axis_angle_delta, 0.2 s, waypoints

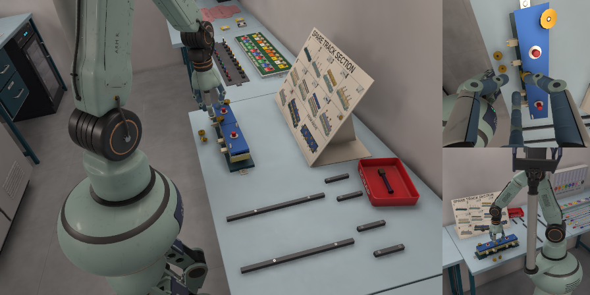R 252 268 124, 1 0 -100, 77 -64 0, 32, tips 0 -24 147, 21 12 146, -21 12 147. Base. Camera 179 -620 677, 7 77 -63, 97 -20 -13

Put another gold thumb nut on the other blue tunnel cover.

position: -1.6 0.6 -0.4; rotation: 0.01 0.01 1.00 25.5; gripper: 3.1; thumb: 0.0 0.1 0.0; index: 0.0 0.0 0.0; middle: 0.0 0.0 0.0
base: 0.0 0.0 0.0
